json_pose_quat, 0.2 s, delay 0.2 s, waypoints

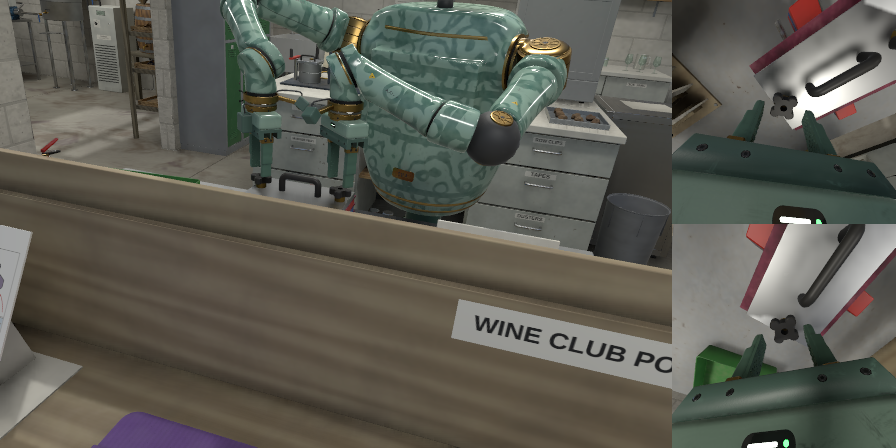R 467 -171 176, 0 -1 -100, 42 91 -1, 54. L 407 -5 183, 0 0 -100, -41 -91 0, 54. Base. Camera 1197 554 527, -74 -52 -42, -60 80 7
{"right": {"position": [0.467, -0.171, 0.176], "rotation": [0.000, -0.215, -0.977, 0.004], "gripper": 0.054}, "left": {"position": [0.407, -0.005, 0.183], "rotation": [0.001, -0.977, 0.212, 0.000], "gripper": 0.054}, "base": [0.000, 0.000, 0.000]}

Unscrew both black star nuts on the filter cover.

{"right": {"position": [0.467, -0.170, 0.157], "rotation": [0.004, -0.212, -0.977, 0.004]}, "left": {"position": [0.403, -0.003, 0.158], "rotation": [0.004, -0.977, 0.211, 0.000]}, "base": [0.001, 0.000, 0.000]}
